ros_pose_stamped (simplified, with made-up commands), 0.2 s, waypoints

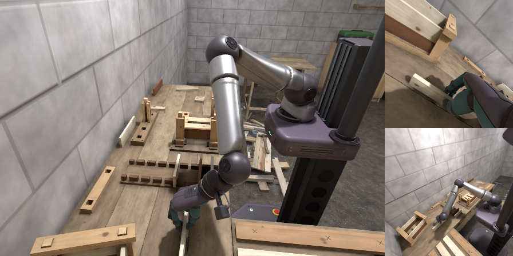R 435 418 41, 1 0 -100, 100 0 1, 5, tips 15 36 124, 24 56 127, 6 57 125, -10 40 62, -21 39 57. Base. Camera 393 834 606, 6 -86 -51, -100 -9 3
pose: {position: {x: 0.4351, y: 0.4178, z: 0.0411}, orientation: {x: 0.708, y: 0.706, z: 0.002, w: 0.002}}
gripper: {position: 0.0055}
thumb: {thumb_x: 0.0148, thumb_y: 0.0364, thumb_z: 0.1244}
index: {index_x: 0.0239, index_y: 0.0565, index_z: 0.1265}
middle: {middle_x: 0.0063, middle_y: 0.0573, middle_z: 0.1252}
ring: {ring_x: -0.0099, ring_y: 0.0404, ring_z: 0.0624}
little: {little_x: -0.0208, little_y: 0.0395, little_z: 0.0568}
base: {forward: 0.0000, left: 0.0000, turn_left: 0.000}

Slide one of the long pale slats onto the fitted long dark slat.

pose: {position: {x: 0.4350, y: 0.4168, z: 0.0531}, orientation: {x: 0.708, y: 0.706, z: 0.000, w: -0.001}}
gripper: {position: 0.0000}
thumb: {thumb_x: 0.0160, thumb_y: 0.0499, thumb_z: 0.1199}
index: {index_x: 0.0223, index_y: 0.0491, index_z: 0.1239}
middle: {middle_x: 0.0060, middle_y: 0.0530, middle_z: 0.1237}
ring: {ring_x: -0.0100, ring_y: 0.0405, ring_z: 0.0609}
little: {little_x: -0.0208, little_y: 0.0395, little_z: 0.0548}
base: {forward: -0.0001, left: -0.0005, turn_left: 0.000}
